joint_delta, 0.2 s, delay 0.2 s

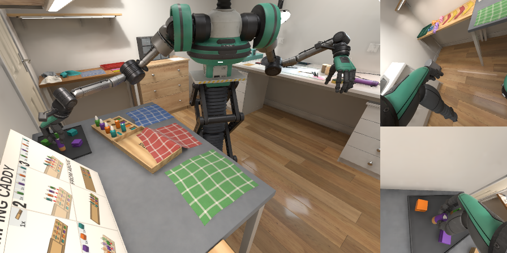R joints -9 48 36 68 10 -76 70, 231 -780 73, -2 0 -100, -27 -96 0, 14, tips 15 31 125, 24 59 125, 7 62 126, -10 40 60, -21 39 55. L joints -26 28 65 121 76 -97 -41, 240 502 221, 0 0 -100, -94 34 0, 96, tips 15 12 123, 21 -106 124, 4 -106 125, -13 -107 122, -28 -104 102. Torso joints 330. Base. Camera 940 -320 512, -84 14 -52, 18 98 -2

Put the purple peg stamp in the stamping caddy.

R377463618685525398485486t501516494i499492497m499492497r500501497l500502497 L500500500499500500499500 B500500500
